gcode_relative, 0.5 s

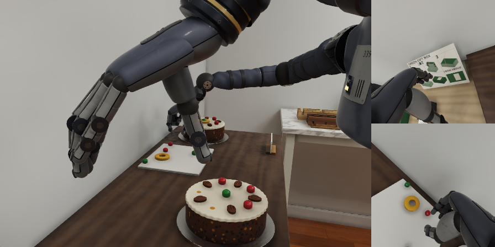R 592 -428 106, -1 0 -100, 100 5 0, 15, tips 15 26 124, 15 69 126, 6 43 74, -10 40 66, -22 39 60. L 457 405 330, 0 0 -100, -95 -31 0, 96, tips 15 12 123, 21 -106 124, 4 -106 125, -13 -107 122, -28 -104 102. Base. Camera 371 680 440, 16 -95 -26, -98 -17 1

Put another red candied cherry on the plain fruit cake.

T1 G91 G1 X42.9 Y-81.5 Z-40.3 A0.3 B-0.3 C-16.6 S15.3
